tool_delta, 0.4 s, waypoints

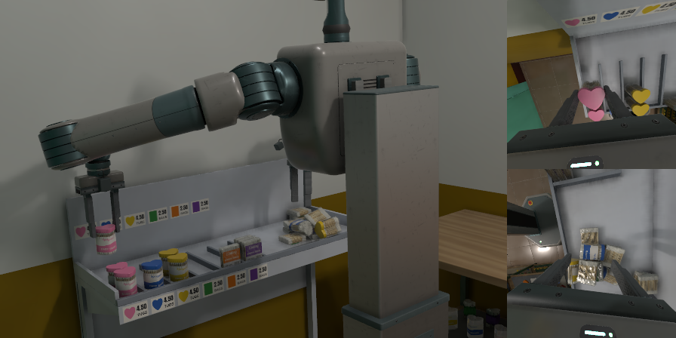R 137 496 1978, -3 100 -8, -33 6 94, 98. L -453 465 1628, 0 100 0, 81 0 59, 60. Base. Camera 630, -1 19 98, 100 5 0

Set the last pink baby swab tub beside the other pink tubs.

R499501538500500500500 L497499548500500500498 B500500500
